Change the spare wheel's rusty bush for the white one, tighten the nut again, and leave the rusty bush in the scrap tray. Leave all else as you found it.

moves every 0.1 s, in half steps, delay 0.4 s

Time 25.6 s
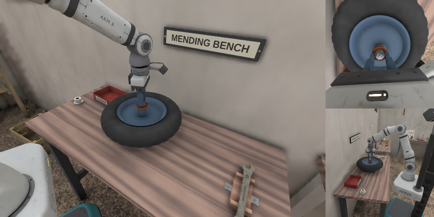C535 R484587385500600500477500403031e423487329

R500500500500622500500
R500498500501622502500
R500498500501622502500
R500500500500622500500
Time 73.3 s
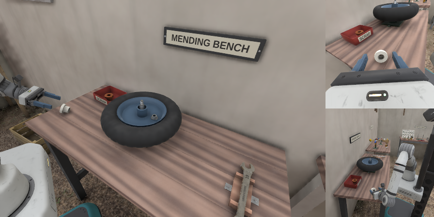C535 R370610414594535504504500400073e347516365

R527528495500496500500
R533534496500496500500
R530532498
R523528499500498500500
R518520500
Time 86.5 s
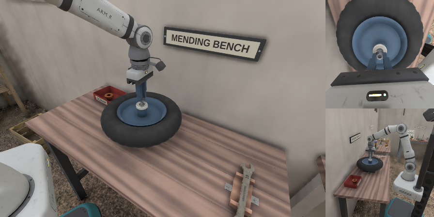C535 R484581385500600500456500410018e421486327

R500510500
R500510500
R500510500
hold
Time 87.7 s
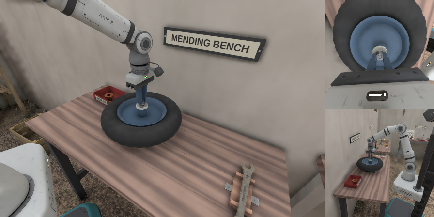C535 R484585385500600500441500419018e422486328

R500502500500622500500
R500502500500622500500
R501502502500620500500
R501502502501620502500
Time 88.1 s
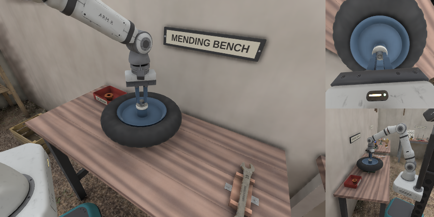C535 R484585385500600500401500488018e422486328

R501502502500620500500
R501502502500620500500
R500502500502620499500
R500502500502622499500
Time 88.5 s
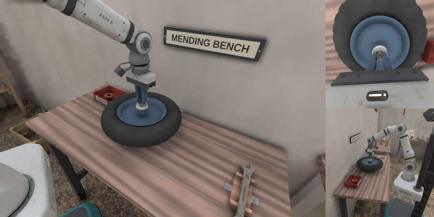C535 R484585385500600500427500569018e422486328

R500502500500622500500
R500502500500620500500
R500502500502620499500
R500502500502620499500
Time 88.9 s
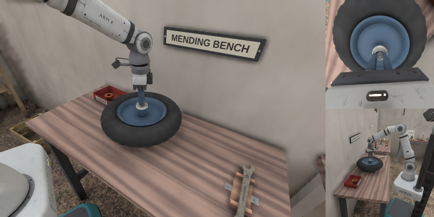C535 R484585385500600500506500600018e422486328

R500502500500620500500
R500502500500622500500
R500502500502618499500
R500502500502596499500
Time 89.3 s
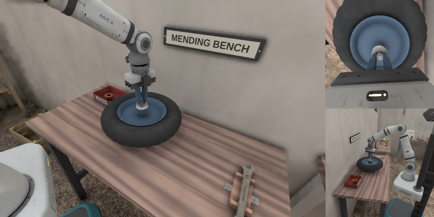C535 R484585385500600500581500559018e422486328

R500502500500570500500
R500502500500538500500
hold
R500502500500502500500
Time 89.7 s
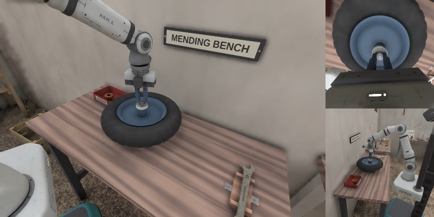C535 R484585385500600500597500476018e423486328

hold
R500502500500500500513
hold
hold
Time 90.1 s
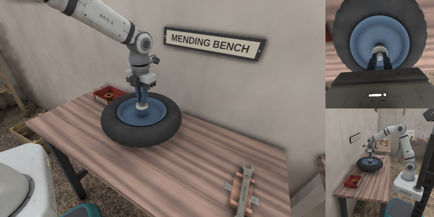C535 R484586385500600500584500445018e423486328

hold
R500498500500492500500
R500498500500456500500
R500498500500414500500
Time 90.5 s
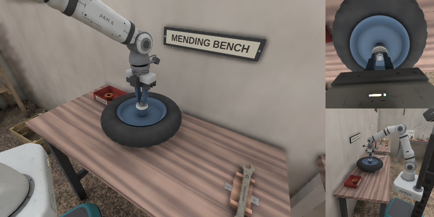C535 R484586385500600500583500445027e423487328

R499498498500390500500
R499498498500382500500
R500500500500380500500
R500500500500378500500
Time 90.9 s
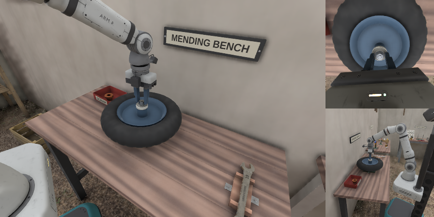C535 R484586385500600500593500464031e423487329

R500500500500378500500
R500498500500378500500
R500500500500378500500
R500500500500378500500
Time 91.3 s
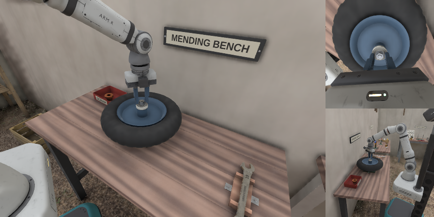C535 R484586385500600500588500547031e422486328

R500500500500378500500
R500498500500378500500
R500500500500378500500
R500500500500378500500
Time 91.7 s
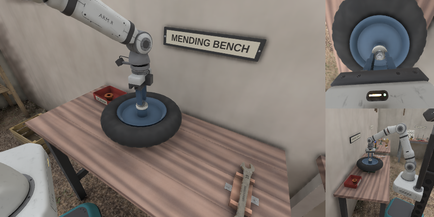C535 R484586385500600500519500598031e422486328

R500500500500378500500
R500500500499378498500
R500500500499378498500
R499500498500378500500
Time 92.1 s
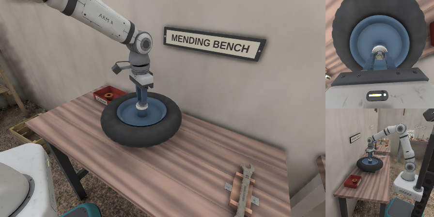C535 R484585385500600500435500576031e422486328

R499500498500378500500
R500498500500378500500
R500498500500378500500
R500500500500380500500
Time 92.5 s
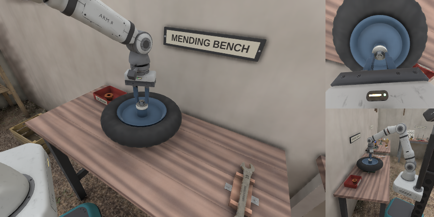C535 R484586385500600500400500498031e422486328

R500500500500384500500
R500500500500396500469
R500500500500436500500
R500500500502476499500
